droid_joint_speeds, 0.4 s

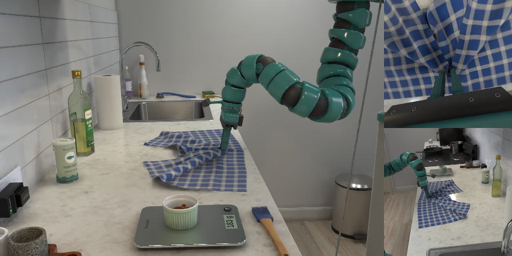R joints 40 6 -32 36 -82 -39 -47, 396 -460 948, 12 -12 -98, -71 -71 0, 15. Torso joints 781. Camera 1352 334 1327, -69 -68 -25, -70 72 -2

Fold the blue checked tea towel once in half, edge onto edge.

[0.00, 0.00, 0.00, 0.00, 0.00, 0.00, 0.01, 0.73, 0.000]
